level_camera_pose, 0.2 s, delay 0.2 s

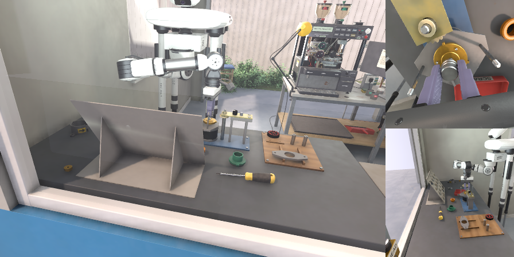R 95 382 983, 0 100 0, -36 0 -93, 24. Base. Camera 517, 2 43 90, 100 -4 0
R524595496500600500464500407024 B500500500

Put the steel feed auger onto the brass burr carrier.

R523598496500600500464500407008
